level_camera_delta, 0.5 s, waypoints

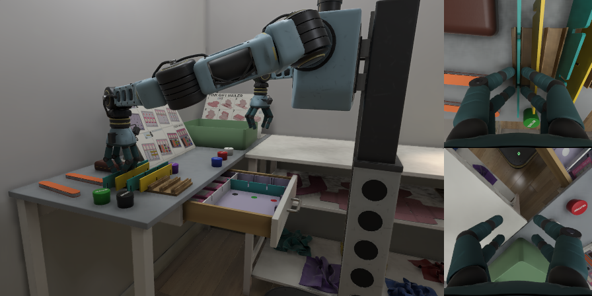R 169 164 1239, 0 100 0, -92 0 -38, 46, tips 19 -31 131, 19 32 131, -19 31 131, -19 -31 131. L -305 258 835, 0 100 0, 95 0 -32, 9, tips 19 13 131, 19 -12 131, -19 -12 131, -19 12 131. Base. Camera 384, 0 21 98, 100 -2 0

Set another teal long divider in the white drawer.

R500500500t500500500i500500500m500500500r500500500 L500500500500500500491t500476488i500534481m500535480r500468481 B500500500
